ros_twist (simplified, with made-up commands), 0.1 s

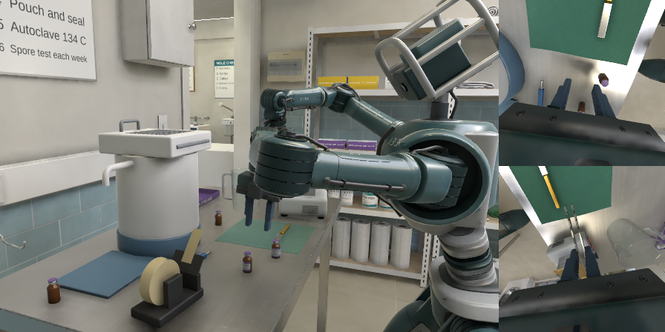R 456 -117 184, 0 -24 -97, 100 0 0, 13. L 421 152 84, 10 -6 -99, -99 6 -10, 40. Base. Camera 126 971 379, 36 -92 -17, -93 -36 1

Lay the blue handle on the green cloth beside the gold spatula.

right_twist: {linear: {x: -0.036, y: 0.207, z: -0.174}, angular: {x: 0.00, y: 0.00, z: 0.00}}
right_gripper: {position: 0.000}
left_twist: {linear: {x: 0.213, y: 0.178, z: 0.005}, angular: {x: -0.35, y: -0.11, z: -0.11}}
left_gripper: {position: 0.040}
cmd_vel: {linear: {x: 0.000, y: 0.000}, angular: {z: 0.00}}
